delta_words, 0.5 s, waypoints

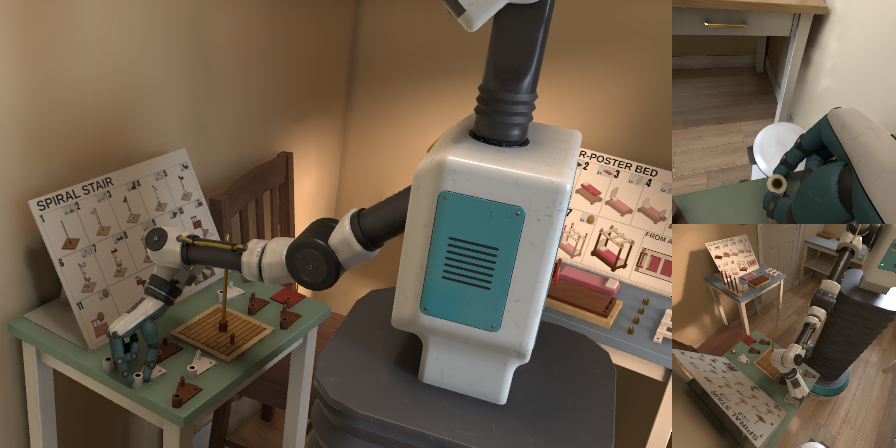R -267 852 1124, 19 90 -40, -91 0 -42, 5, tips 15 31 124, 16 58 126, 6 44 69, -10 40 61, -21 40 55. Base. Camera 872, 4 42 91, 99 -10 0

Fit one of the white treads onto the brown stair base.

R right 10 up 60 tipright 1 close 5t500505499i501494498m500500498r499501498l500500500 B500499500
